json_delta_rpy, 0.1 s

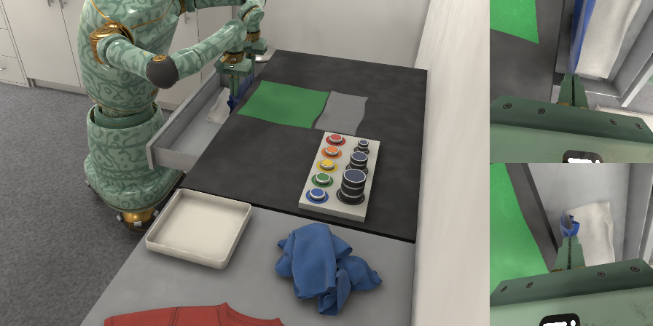R 560 -122 790, 0 -1 -100, -100 -1 0, 2. L 560 53 794, 0 1 -100, -100 0 0, 2. Base. Camera 1063 -1423 1553, -27 75 -61, 94 33 0

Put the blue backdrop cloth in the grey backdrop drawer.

{"right": {"position": {"x": -6.1, "y": 0.9, "z": -5.0}, "rotation": {"roll": 0.1, "pitch": -0.3, "yaw": 0.1}, "grip": 0.05}, "left": {"position": {"x": -5.9, "y": 0.0, "z": -5.8}, "grip": 0.00}}
